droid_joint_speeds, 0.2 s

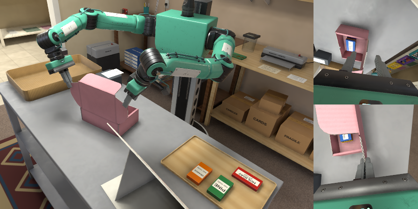R joints 103 31 -107 53 -50 79 -70, 768 -242 1001, 1 44 -90, 100 -4 -1, 2. L joints 89 15 -65 45 97 -95 -59, 777 93 1040, -4 -45 -89, 100 -2 -4, 50. Torso joints 561. Base. Camera 1412 531 1528, -75 -38 -55, -49 87 6

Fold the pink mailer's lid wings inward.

[0.00, 0.00, 0.00, 0.00, 0.00, 0.00, 0.00, 1.00, 0.01, -0.01, -0.03, 0.02, -0.06, 0.01, -0.02, 0.55, 0.000, 0.000, 0.000, 0.00]
